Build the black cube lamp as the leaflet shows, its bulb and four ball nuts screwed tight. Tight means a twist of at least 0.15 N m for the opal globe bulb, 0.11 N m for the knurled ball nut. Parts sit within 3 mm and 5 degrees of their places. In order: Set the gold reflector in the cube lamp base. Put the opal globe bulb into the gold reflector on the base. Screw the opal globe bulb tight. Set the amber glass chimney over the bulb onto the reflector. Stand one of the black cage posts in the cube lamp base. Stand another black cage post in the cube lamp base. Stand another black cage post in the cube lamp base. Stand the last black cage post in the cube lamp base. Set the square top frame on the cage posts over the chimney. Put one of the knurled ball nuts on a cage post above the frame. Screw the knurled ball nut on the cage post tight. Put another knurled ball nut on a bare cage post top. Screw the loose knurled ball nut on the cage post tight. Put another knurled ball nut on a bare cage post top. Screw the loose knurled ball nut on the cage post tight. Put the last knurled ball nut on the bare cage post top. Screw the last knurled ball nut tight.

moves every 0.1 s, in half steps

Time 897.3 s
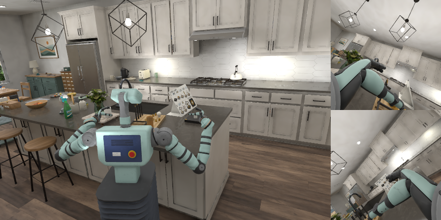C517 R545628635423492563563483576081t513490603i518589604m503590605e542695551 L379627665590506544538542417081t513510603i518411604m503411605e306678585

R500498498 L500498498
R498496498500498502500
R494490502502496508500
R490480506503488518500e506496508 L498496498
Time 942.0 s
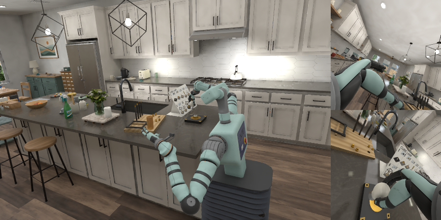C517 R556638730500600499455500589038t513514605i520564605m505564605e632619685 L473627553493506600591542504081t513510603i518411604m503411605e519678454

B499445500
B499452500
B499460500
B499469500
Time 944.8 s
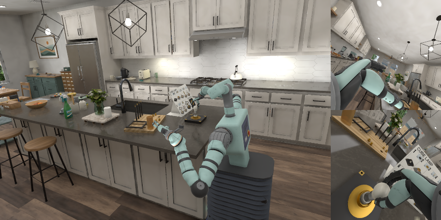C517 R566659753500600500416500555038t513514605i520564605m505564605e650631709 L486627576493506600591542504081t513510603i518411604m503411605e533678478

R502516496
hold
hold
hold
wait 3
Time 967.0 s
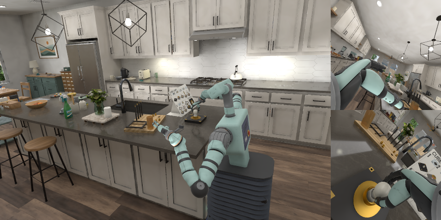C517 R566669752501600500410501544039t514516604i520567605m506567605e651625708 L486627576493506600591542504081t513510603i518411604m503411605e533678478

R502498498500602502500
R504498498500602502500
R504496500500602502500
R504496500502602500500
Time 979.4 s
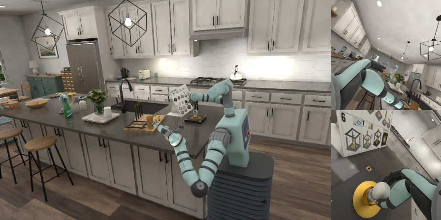C517 R565669753500600500545500589037t509515604i522565605m506565605e628634715 L486627576493506600591542504081t513510603i518411604m503411605e533678478

Rt509519496m499490497
Rt505510499i498495500m499495499
Rt499500500i500500501m500500501
Rt500499500i500501500m500501500
Rt500499500i500501500m500502500
Rt501498500i500502499m500502499
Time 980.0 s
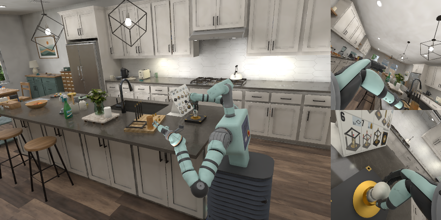C517 R565669753500600500546500589041t508513604i522567606m506567605e628634715 L486627576493506600591542504081t513510603i518411604m503411605e533678478

R502498498500500500500t501497500i500502500m500503500
Rt502493500i499506500m500505500
Rt503494500i499504500m500504500
Rt503497500
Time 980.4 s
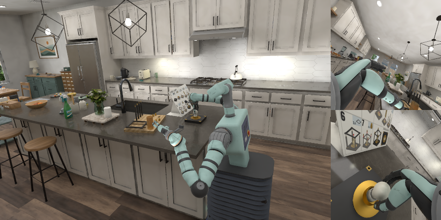C517 R565669752500600500546500589052t511507604i521572605m506571605e628634715 L486627576493506600591542504081t513510603i518411604m503411605e533678478

Ri499500500
hold
hold
R500476498
R496456496t501498500i500502500m500502500
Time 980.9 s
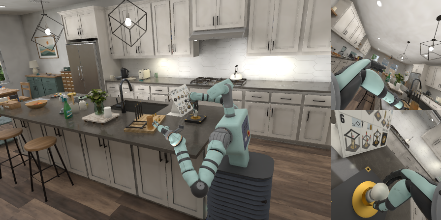C517 R565666753500600500546500589052t512507604i520571605m506572605e627633715 L486627576493506600591542504081t513510603i518411604m503411605e533678478

R483450487502496506500t501492500i500508500m500508500e484474499
R467454478502492510500t501487500i500513500m500513500e480476499
R443468467503490518500t500488500i500509500m500511500
R422482458505486524500i500506500
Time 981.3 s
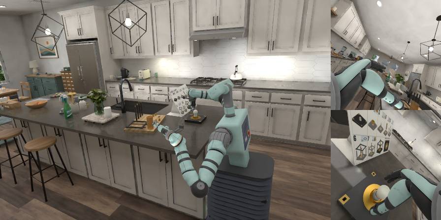C517 R555659747490599502540503592077t513494604i520584606m506584605e624629714 L486627576493506600591542504081t513510603i518411604m503411605e533678478

R412488454505484526500
R410492452503482526500
R410492450503482528500
R412490450505484528500
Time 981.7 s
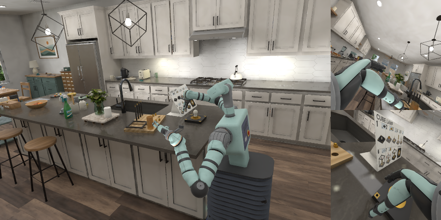C517 R534657737470595502527507596080t513493604i520585606m506585605e615633714 L486627576493506600591542504081t513510603i518411604m503411605e533678478

R412490452505484528500e448536494
R410492452505482528500e442548489
R410494452505482528500e443548485
R410494452505484528500e447536484
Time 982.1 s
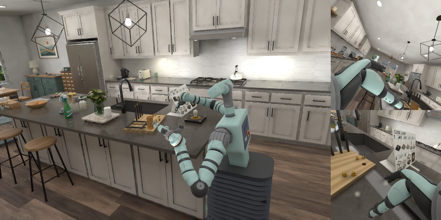C517 R513656726452588499513508599080t513493604i520585606m506585605e603642712 L486627576493506600591542504081t513510603i518411604m503411605e533678478

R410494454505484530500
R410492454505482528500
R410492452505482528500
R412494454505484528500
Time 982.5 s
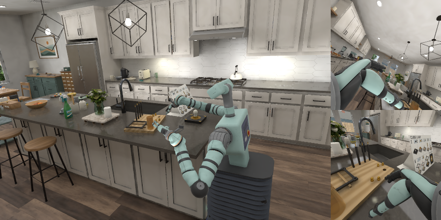C517 R492654716435576495498506600080t513493604i520585606m506585605e591647707 L486627576493506600591542504081t513510603i518411604m503411605e533678478

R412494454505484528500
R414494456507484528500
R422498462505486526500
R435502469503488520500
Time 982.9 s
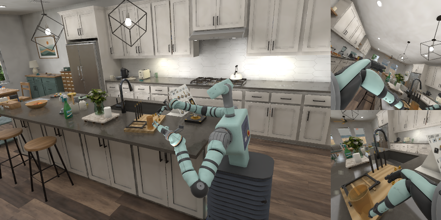C517 R473654706423563489487501599080t513493604i520585606m506585605e580651701 L486627576493506600591542504081t513510603i518411604m503411605e533678478

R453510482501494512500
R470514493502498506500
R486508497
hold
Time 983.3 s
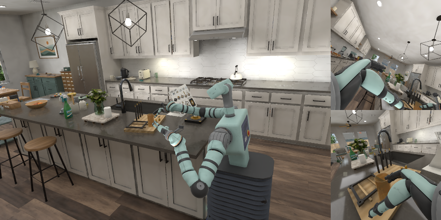C517 R467656704421561488485500599080t513493604i520585606m506585605e576652697 L486627576493506600591542504081t513510603i518411604m503411605e533678478

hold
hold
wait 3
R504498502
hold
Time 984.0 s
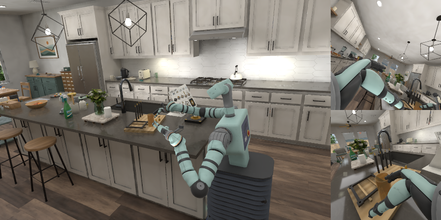C517 R467656705421560488485500599080t513493604i520585606m506585605e576653697 L486627576493506600591542504081t513510603i518411604m503411605e533678478

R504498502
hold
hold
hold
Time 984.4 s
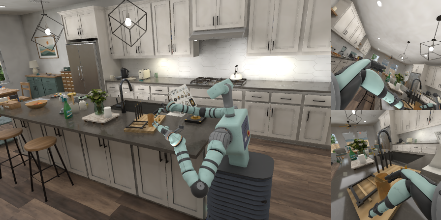C517 R467656705421560488485500599080t513493604i520585606m506585605e576653697 L486627576493506600591542504081t513510603i518411604m503411605e533678478

R504476500500504500500
R504458504500510500500e486474495
R505460530500514500500
R507474556500518500500
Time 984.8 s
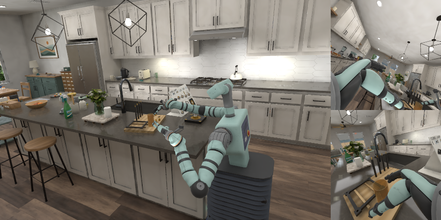C517 R467650710421561494493500600080t513493604i520585606m506585605e574649697 L486627576493506600591542504081t513510603i518411604m503411605e533678478

R509500560500520502500
R508522552500518502500
R505532530500514500500
R504530508500510500500
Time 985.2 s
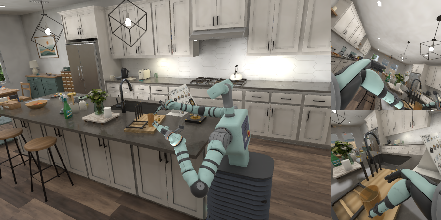C517 R468655719420560503505500600080t513493604i520585606m506585605e574649696 L486627576493506600591542504081t513510603i518411604m503411605e533678478

R504518498
hold
hold
hold
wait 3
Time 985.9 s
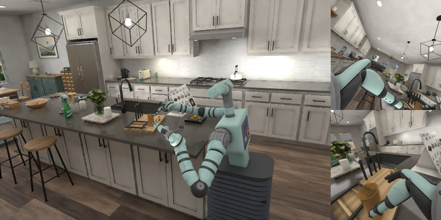C517 R468656719420560505506500600080t513493604i520585606m506585605e574651696 L486627576493506600591542504081t513510603i518411604m503411605e533678478

R490506502
R476518503
R466526502
R462528502
